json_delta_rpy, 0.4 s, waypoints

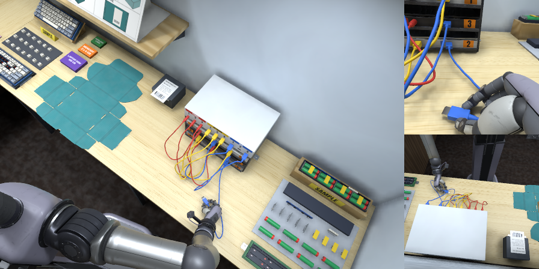R 346 -406 16, 46 52 -72, 74 -67 -2, 3, tips 10 28 104, 14 51 105, 6 37 55, -8 34 49. Base. Camera 81 -424 1130, 44 12 -89, 36 -93 5

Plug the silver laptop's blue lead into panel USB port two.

{"arm": {"position": {"x": 10.2, "y": -13.1, "z": 14.0}, "rotation": {"roll": -0.2, "pitch": -0.4, "yaw": -9.8}, "grip": 0.00, "thumb": {"thumb_x": 2.0, "thumb_y": 4.0, "thumb_z": -1.0}, "index": {"index_x": 0.0, "index_y": -5.0, "index_z": -2.0}, "middle": {"middle_x": 0.0, "middle_y": 1.0, "middle_z": -1.0}, "ring": {"ring_x": 0.0, "ring_y": 1.0, "ring_z": -1.3}}}
